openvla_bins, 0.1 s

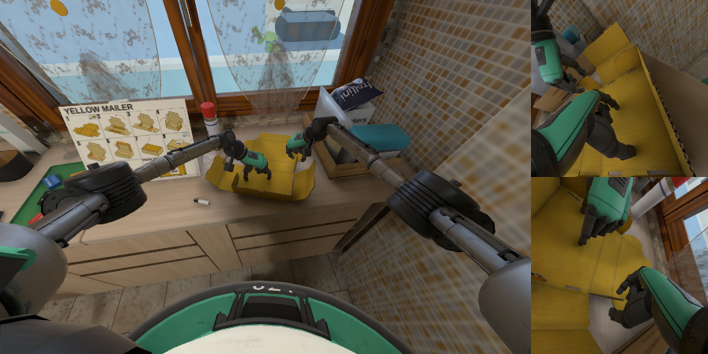R 135 -80 748, 23 53 82, -84 -31 44, 17, tips 15 24 124, 15 69 125, 6 44 74, -10 40 66, -21 39 59. L -29 5 727, 1 62 78, -100 6 -3, 53, tips 16 2 124, 15 -89 126, 6 -43 73, -10 -41 65, -21 -40 59. Base. Head 3 50. Camera 579, 0 -64 -77

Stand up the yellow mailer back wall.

128 128 128 128 128 128 36 128 132 128 128 125 128 128 128 128 128 128 128 128 128 128 128 128 128 128 128 128 132 128 128 128 128 128 128 128 128 128 128 128 128 128 128 128 128 128 128 128 128
